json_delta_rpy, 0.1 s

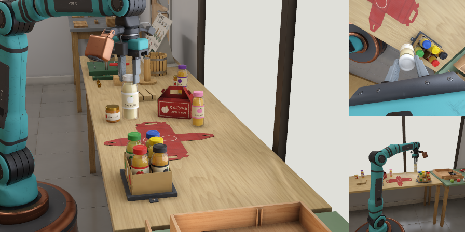R 608 -339 287, 0 1 -100, 89 -45 -1, 38. Base. Camera 898 -1810 656, -10 95 -31, 99 11 0

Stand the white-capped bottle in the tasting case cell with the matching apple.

{"arm": {"position": {"x": 7.2, "y": -22.0, "z": -1.0}, "grip": 0.26}}
